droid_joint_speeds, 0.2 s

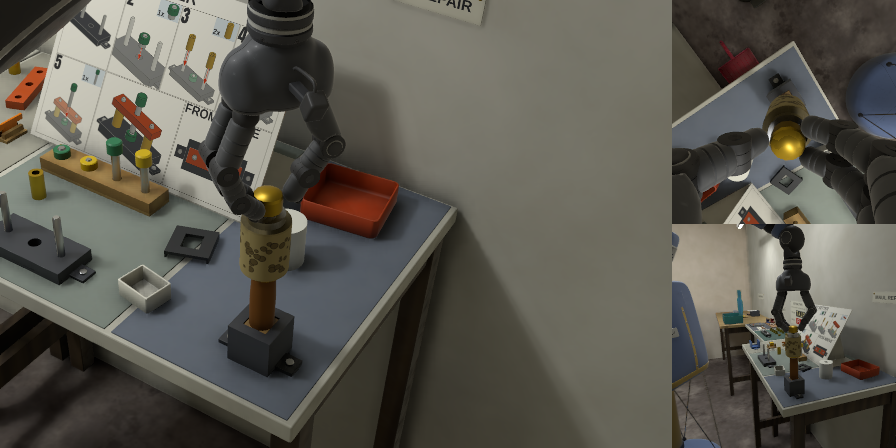R joints 141 23 -122 105 -70 41 -14, 708 -92 241, 0 0 -100, -100 0 0, 27, tips 0 -25 175, 15 24 177, -15 25 177. Torso joints 463. Base. Camera 416 -749 756, 39 69 -61, 90 -43 9

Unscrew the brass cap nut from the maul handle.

[-0.12, 0.07, 0.19, -0.01, -0.20, -0.09, 1.76, 0.82, 0.000, -0.002, 0.006, 0.000, 0.005, 0.000, 0.000, 0.000, 0.000, 0.001, 0.000, 0.000, 0.00]
